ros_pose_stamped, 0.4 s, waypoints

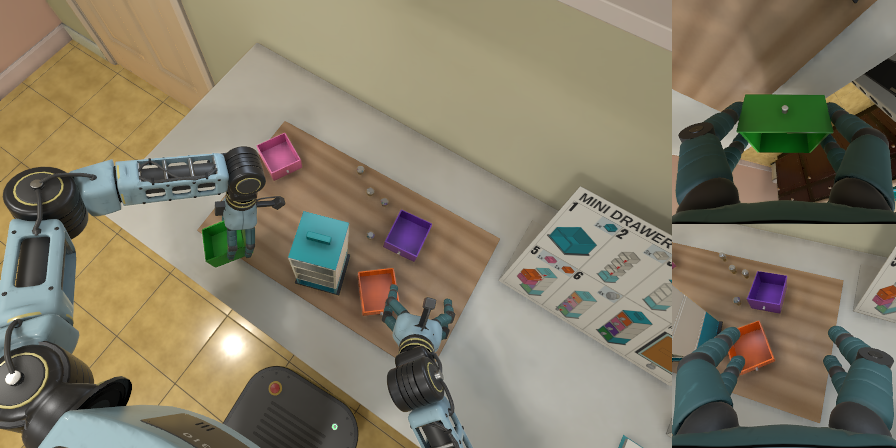R 461 -130 1003, 69 18 -70, 26 -97 0, 92, tips 18 -54 131, 19 54 131, -19 54 131, -19 -55 131. L 406 283 966, -31 11 -94, -70 -70 14, 79, tips 19 48 131, 19 -47 132, -19 -47 132, -19 48 132. Base. Camera 242 -73 1855, 31 19 -93, 50 -86 0
right_pose: {position: {x: 0.4609, y: -0.1303, z: 1.0035}, orientation: {x: -0.915, y: -0.121, z: -0.382, w: 0.049}}
right_gripper: {position: 0.0918}
right_thumb: {thumb_x: 0.0183, thumb_y: -0.0538, thumb_z: 0.1310}
right_index: {index_x: 0.0186, index_y: 0.0542, index_z: 0.1311}
right_middle: {middle_x: -0.0186, middle_y: 0.0544, middle_z: 0.1309}
right_ring: {ring_x: -0.0186, ring_y: -0.0546, ring_z: 0.1312}
left_pose: {position: {x: 0.4064, y: 0.2834, z: 0.9663}, orientation: {x: 0.907, y: -0.385, z: -0.168, w: 0.008}}
left_gripper: {position: 0.0787}
left_thumb: {thumb_x: 0.0188, thumb_y: 0.0481, thumb_z: 0.1313}
left_index: {index_x: 0.0186, index_y: -0.0468, index_z: 0.1318}
left_middle: {middle_x: -0.0186, middle_y: -0.0467, middle_z: 0.1317}
left_ring: {ring_x: -0.0186, ring_y: 0.0483, ring_z: 0.1316}
base: {forward: 0.0000, left: 0.0000, turn_left: 0.000}

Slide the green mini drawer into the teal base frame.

right_pose: {position: {x: 0.4725, y: -0.1304, z: 0.9975}, orientation: {x: -0.917, y: -0.119, z: -0.378, w: 0.050}}
right_thumb: {thumb_x: 0.0184, thumb_y: -0.0540, thumb_z: 0.1310}
right_index: {index_x: 0.0186, index_y: 0.0545, index_z: 0.1310}
right_middle: {middle_x: -0.0186, middle_y: 0.0537, middle_z: 0.1312}
right_ring: {ring_x: -0.0186, ring_y: -0.0539, ring_z: 0.1307}
left_pose: {position: {x: 0.4180, y: 0.2833, z: 0.9623}, orientation: {x: 0.907, y: -0.385, z: -0.172, w: 0.011}}
left_gripper: {position: 0.0640}
left_thumb: {thumb_x: 0.0188, thumb_y: 0.0340, thumb_z: 0.1311}
left_index: {index_x: 0.0186, index_y: -0.0243, index_z: 0.1304}
left_middle: {middle_x: -0.0186, middle_y: -0.0232, middle_z: 0.1304}
left_ring: {ring_x: -0.0186, ring_y: 0.0249, ring_z: 0.1305}
base: {forward: -0.0075, left: 0.0005, turn_left: -0.002}
